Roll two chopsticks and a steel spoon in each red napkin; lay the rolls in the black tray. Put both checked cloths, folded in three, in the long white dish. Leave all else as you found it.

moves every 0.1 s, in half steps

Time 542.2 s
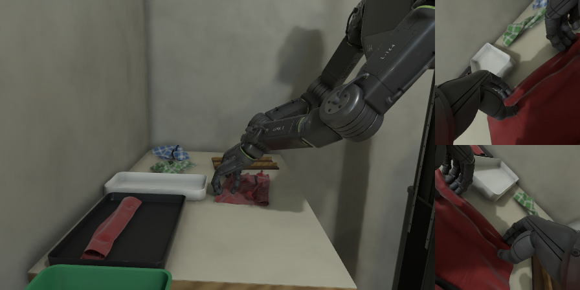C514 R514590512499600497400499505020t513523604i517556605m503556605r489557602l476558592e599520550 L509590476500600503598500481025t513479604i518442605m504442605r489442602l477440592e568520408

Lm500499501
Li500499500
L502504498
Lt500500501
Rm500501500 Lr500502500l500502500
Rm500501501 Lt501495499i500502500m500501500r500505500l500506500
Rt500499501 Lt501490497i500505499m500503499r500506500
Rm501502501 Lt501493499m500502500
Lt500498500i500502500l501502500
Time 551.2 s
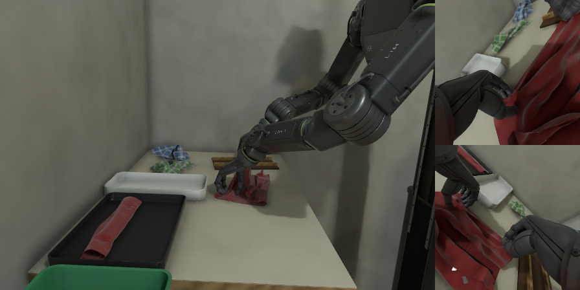C514 R527575511493600497400493504000t513542600i517548604m504547604r490544602l477545592e611516559 L512590475501600504591500458026t513480605i518442605m503442605r489441602l477439591e568520401

hold
L502504498
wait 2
Lt500496499i500501500r500505500l500505500
Lt501489498i500505499m500502500r500506500l500506500
Lt502482495i500508498m500504499
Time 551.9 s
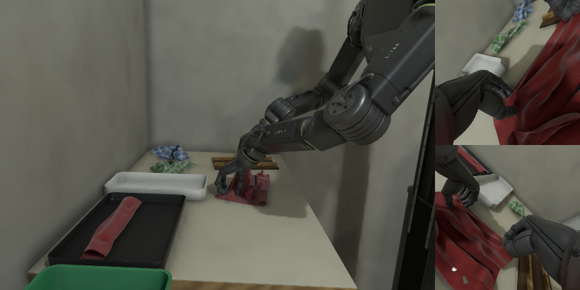C514 R527575511493600497400493504000t513542600i517548604m504547604r490544602l477545592e610516559 L512590475501600504591500458022t513477604i517443605m503442605r489445602l477443592e568520402

L502502496t502483495i500509498
L502502496t501486495i500508498m500504499r500502500l500502500
L502502496m500503500r500502500l500502500
Lt500497499r500503500l500503500
L502502498t499501501i500502500
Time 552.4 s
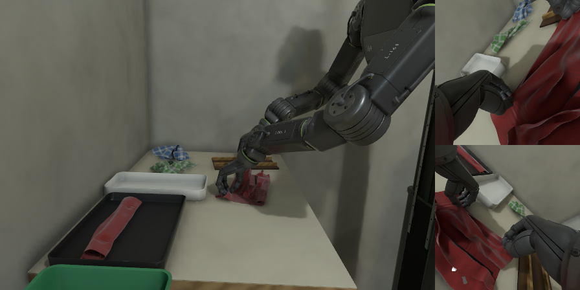C514 R527575511493600497400493504000t513542600i517548604m504547604r490544602l477545592e611516559 L512590475501600504591500458000t514461600i518450604m503448603r489449602l477447592e568520402

L502504498t499504502i500501500m500500501r500502500l500502500
Lt499506503i500500501r500502500l500502500
Lt499506502i500499501r500502500
Lt500505502i500498501l500502500
Lt500503501m500498501l500501500
Lt500504501i500497501r500498500l500498500
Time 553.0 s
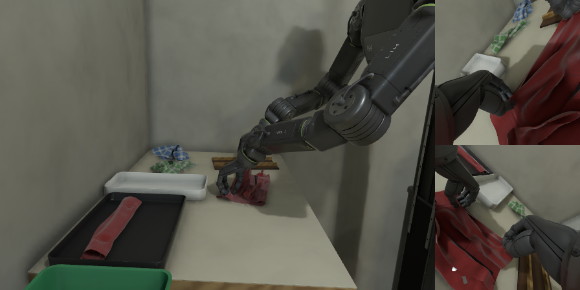C514 R527575511493600497400493504000t513542600i517548604m504547604r490544602l477545592e610516559 L512590475501600504591501458006t513468603i517451604m503449604r489451602l476449592e568520402

L504504497m500497501r500499500l500498500
Lt500496499i500501500m500499501r500501500l501500500
Lt501488496i500505499m500502500
Lt502483493i500508497m500503499
Lt501487495m500503500l500501500
Lr500501500l500501500
Lm500502500
Lt501489495i499508498m500502500l500501500
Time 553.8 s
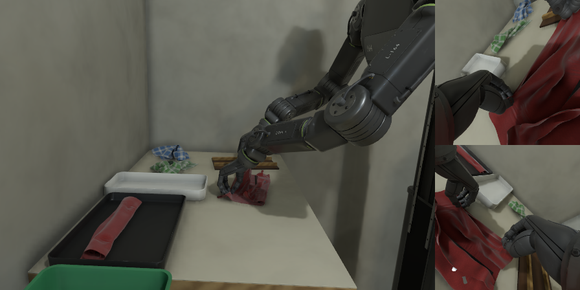C514 R527575511493600497400493504000t513542600i517548604m504547604r490544602l477545592e610516559 L512590475501600504591501458000t513463602i518452604m503451604r489453602l477451592e568520401

Lt501489495l500501500
Lt501488495r500501500l500501500
Li500509497m500502499l500502500
Lt502487494m500503499
Lr500501500
Li499509497
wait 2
R504498499500500502500 L504500497t501486494l500501500
R506496497 L504494497498496500500i499510497
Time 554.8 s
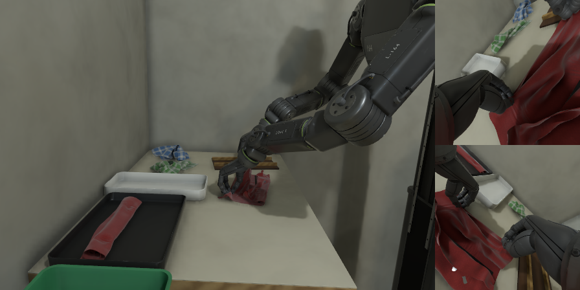C514 R527575511493600497400493504000t513542600i517548604m504547604r490544602l477545592e611516559 L512590475501600504591501458000t513463602i518452605m503453603r489455602l477453592e568520401

R512492497500502502500 L504486497498494500500r500501500
R517490496500504502500 L507476495498490500500m501502500
R523488497500504504500 L511468493500488500500t502486494i500511496m501503500l500501500
R525488495499504506500 L515464494500486500500r500501500
R529490495499504506500 L521462491502486502500i500512496m500503499
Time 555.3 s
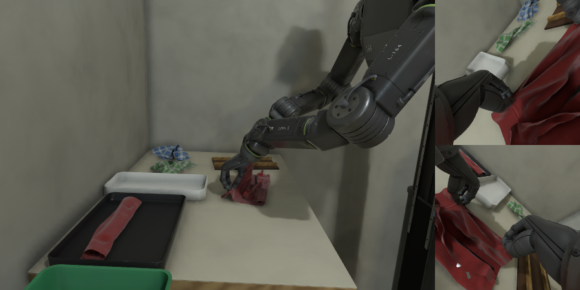C514 R530573510491600497401491505000t513542600i517548604m504547604r490544602l477545592e614516559 L514586474501600503593500464000t513462602i518451605m504453604r489456602l477455592e570521399

R531494496499504506500 L527464491501486506500t501485493r500501500l500501500
R533498496501504506500 L533468490503486508500m500504498r500501500
R533500494501504508500 L538472489503486508500t501485493i498512495r500501500
R533502494501502508500 L540476487503488508500r500501500
R535502494501502508500 L544480487503488508500
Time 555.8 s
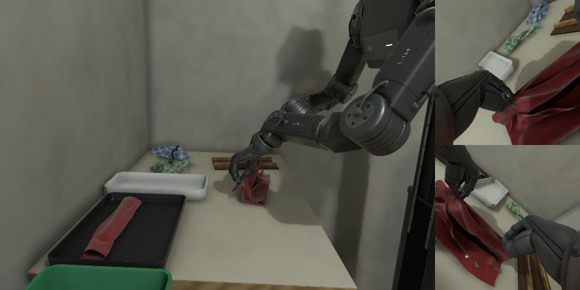C514 R537573510486599497401486508000t513542600i517548604m504547604r490544602l477545592e621516559 L520579472496600505596505474000t513462603i517451606m504454604r489457602l477456592e575524395

R533504494501502508500 L546484488503490510500e528512481
R533504494501502510500 L548488490503490510500i500513495e528512483
R531508494501502510500 L548492490503492512500
R531512496501504510500e529502493 L548498490503492512500
R529514493501504510500 L548504490502494514500
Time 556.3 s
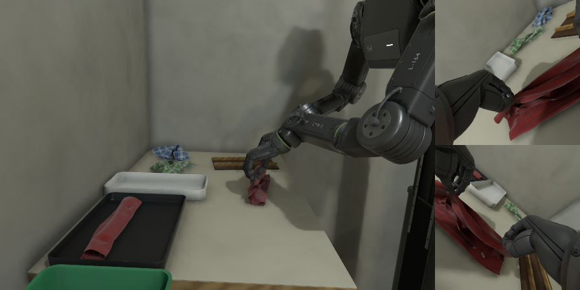C514 R542574509480598498403480510000t513542600i517548604m504547604r490544602l477545592e628516558 L529576470488599506597513481000t514462603i518452606m504454604r489458602l477456592e582527391

R529516493501502510500 L548510490502494514500
R527518495503502510500 L547514492502494516500
R527520495503502510500 L543516491502494516500
R525520495501500510500 L539520493502494516500
R523520495501500510500 L533520494502496514500
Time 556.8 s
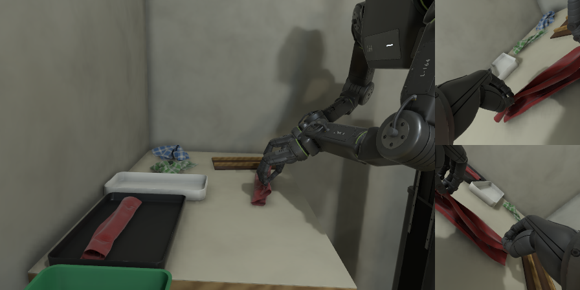C514 R548578508471596499405472511000t513542600i517548604m504547604r490544602l477545592e635517555 L538579468476597507596525486000t514462603i518451606m504454604r489458602l477456592e591530389

R519518496501500510500 L529520495502498514500
R514516498501500508500 L523516497503498512500
R510512497501500506500 L517514496501498510500
R508510497501500504500 L510510497
L506506499501500504500
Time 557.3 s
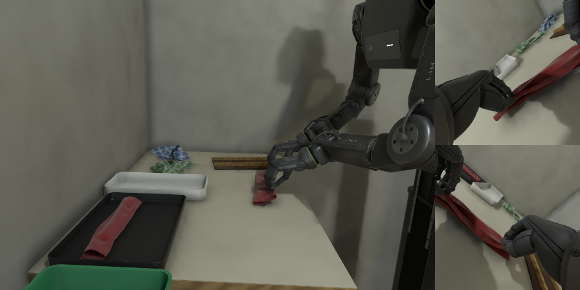C514 R551581508466594500406466511000t513542600i517548604m504547604r490544602l477545592e639518552 L543583468468594507594533488000t514462603i518451606m504454604r489458602l477456592e595531389

R504502499500500502500
R502500498
hold
hold
hold
